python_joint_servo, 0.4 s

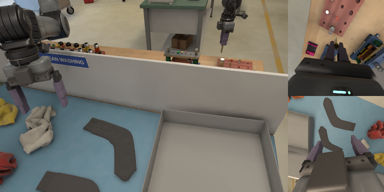R joints 25 -2 -1 92 -6 -103 7, 598 -221 386, 24 0 -97, 0 -100 0, 94. L joints -34 99 -53 105 -3 -8 -6, 86 562 189, 1 -1 -100, 98 -20 1, 15. Torso joints 785. Base. Camera 1017 15 727, -75 6 -66, 16 98 -9
right.servo_j([0.436, -0.027, -0.019, 1.601, -0.103, -1.793, 0.123])
right.gripper.move(0.094)
left.servo_j([-0.593, 1.723, -0.919, 1.838, -0.045, -0.135, -0.107])
left.gripper.move(0.015)
torso.move(0.785)
base.move(0.000, 0.000, 0.000)

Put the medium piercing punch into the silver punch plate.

left.servo_j([-0.626, 1.788, -1.004, 2.157, 0.085, -0.407, -0.255])
left.gripper.move(0.000)
